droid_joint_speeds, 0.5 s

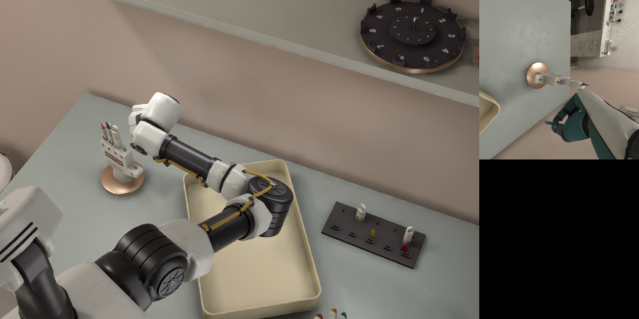R joints -3 62 106 41 -61 -41, 453 -543 1027, 22 -66 -72, 73 60 -33, 0, tips 15 39 124, 17 50 125, 6 45 65, -10 41 58, -22 41 52. Torso joints 446. Base. Camera -495 101 2290, 45 -44 -78, -71 -71 -1

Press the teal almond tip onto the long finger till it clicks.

[0.46, -0.04, -0.14, 1.01, -0.15, -1.20, 1.00, 0.000, 0.000, 0.000, 0.000, 0.000, 0.000, 0.000, 0.000, 0.000, 0.000, 0.000, 0.000, 0.000, 0.000, 0.000, 0.000, 0.000, 0.000, 0.000]
